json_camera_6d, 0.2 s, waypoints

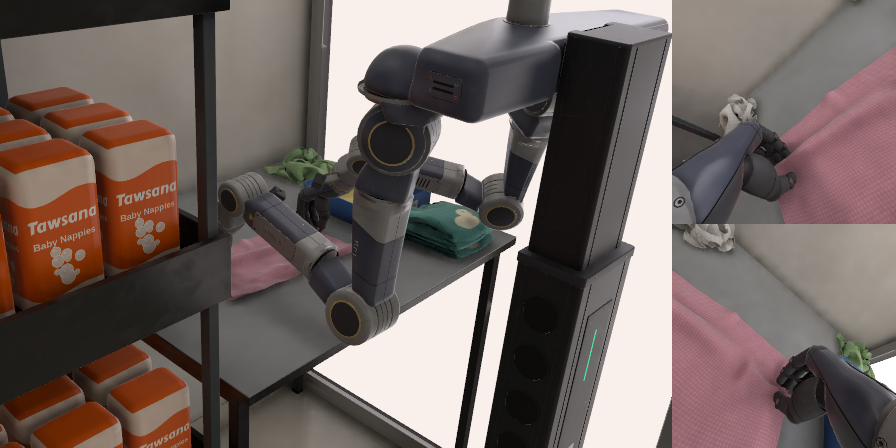R -50 13 1673, -6 89 45, -74 -34 58, 10, tips 16 37 122, 21 62 124, 4 63 125, -13 61 122, -28 63 109. L -242 87 1495, -7 89 45, 68 37 -63, 20, tips 15 -31 124, 21 -65 126, 4 -66 125, -12 -66 122, -28 -68 109. Base. Camera 1560, 6 -90 -44
{"right": {"position": [-0.050, 0.013, 1.673], "rotation": [-0.675, 0.291, -0.679, -0.735, -0.345, 0.584], "gripper": 0.010, "thumb": [0.016, 0.037, 0.122], "index": [0.021, 0.062, 0.124], "middle": [0.004, 0.063, 0.125], "ring": [-0.013, 0.061, 0.122], "little": [-0.028, 0.063, 0.109]}, "left": {"position": [-0.242, 0.087, 1.495], "rotation": [0.728, -0.262, 0.634, 0.682, 0.371, -0.630], "gripper": 0.020, "thumb": [0.015, -0.031, 0.124], "index": [0.021, -0.065, 0.126], "middle": [0.004, -0.066, 0.125], "ring": [-0.012, -0.066, 0.122], "little": [-0.028, -0.068, 0.109]}, "base": [0.000, 0.000, 0.000]}

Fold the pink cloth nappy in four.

{"right": {"position": [-0.051, 0.013, 1.673], "rotation": [-0.675, 0.291, -0.679, -0.735, -0.345, 0.583], "gripper": 0.013, "thumb": [0.016, 0.035, 0.123], "index": [0.021, 0.062, 0.125], "middle": [0.004, 0.062, 0.125], "ring": [-0.013, 0.059, 0.122], "little": [-0.028, 0.062, 0.109]}, "left": {"position": [-0.242, 0.088, 1.495], "rotation": [0.729, -0.260, 0.633, 0.681, 0.370, -0.633], "gripper": 0.024, "thumb": [0.015, -0.029, 0.124], "index": [0.021, -0.065, 0.126], "middle": [0.004, -0.066, 0.125], "ring": [-0.012, -0.063, 0.122], "little": [-0.028, -0.065, 0.109]}, "base": [0.000, 0.000, 0.000]}
